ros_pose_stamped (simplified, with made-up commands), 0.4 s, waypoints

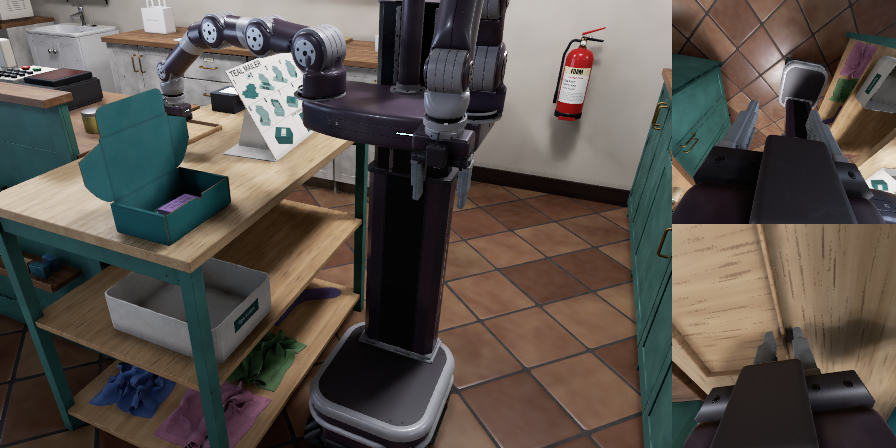R -17 -755 31, 0 -5 -100, 0 100 -5, 26. L 360 207 201, -11 0 -99, 0 -100 0, 70. Base. Camera 1185 407 602, -78 -39 -49, -44 90 0
right_pose: {position: {x: -0.0172, y: -0.7552, z: 0.0314}, orientation: {x: 0.002, y: 1.000, z: -0.025, w: 0.001}}
right_gripper: {position: 0.0264}
left_pose: {position: {x: 0.3599, y: 0.2071, z: 0.2007}, orientation: {x: -0.999, y: 0.000, z: 0.053, w: 0.002}}
left_gripper: {position: 0.0698}
base: {forward: 0.0000, left: 0.0000, turn_left: 0.000}

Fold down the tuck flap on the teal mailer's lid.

right_pose: {position: {x: 0.0110, y: -0.7038, z: 0.0704}, orientation: {x: -0.103, y: 0.994, z: -0.029, w: 0.000}}
left_pose: {position: {x: 0.3598, y: 0.2082, z: 0.2006}, orientation: {x: -0.999, y: 0.001, z: 0.054, w: 0.001}}
base: {forward: -0.0001, left: 0.0000, turn_left: 0.000}
